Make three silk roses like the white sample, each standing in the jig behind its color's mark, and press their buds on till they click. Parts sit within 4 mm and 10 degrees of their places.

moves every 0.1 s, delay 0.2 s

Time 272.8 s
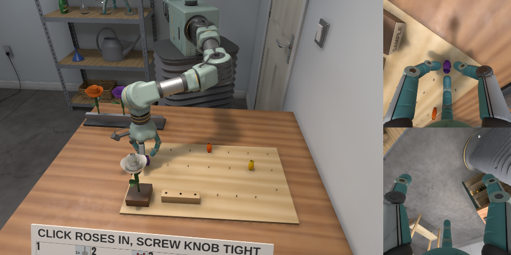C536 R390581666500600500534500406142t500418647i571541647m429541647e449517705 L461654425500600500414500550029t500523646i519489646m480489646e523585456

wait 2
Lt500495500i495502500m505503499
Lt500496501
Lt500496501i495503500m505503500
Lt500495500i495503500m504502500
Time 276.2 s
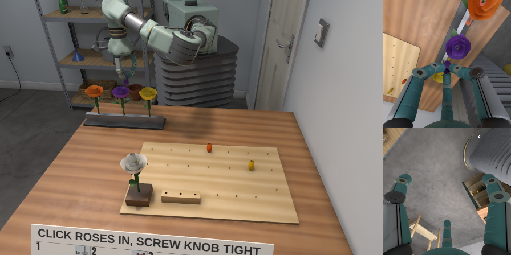C536 R390582666500600500534500406142t500418647i571541647m429541647e449516705 L435606492500600499423501564009t500513646i511494646m489493646e494569459

hold
hold
hold
hold
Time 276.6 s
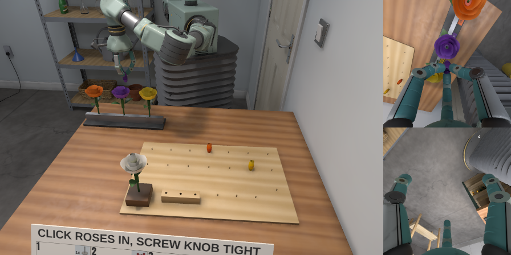C536 R390582666500600499534499406142t500418647i571541647m429541647e449517705 L433606497500600500423500564009t500513646i511494646m489493646e489569460

hold
hold
L501500499
hold
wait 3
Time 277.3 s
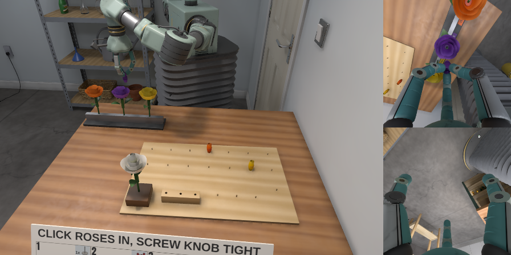C536 R390582666500600499534499406142t500418647i571541647m429541647e449517705 L433607497500600500423500564009t500513646i511494646m489493646e489569460

L494502497499500503500
L487505495498500505500
L485511494497500506500
L488516496497500505500
L493518498
L498517499
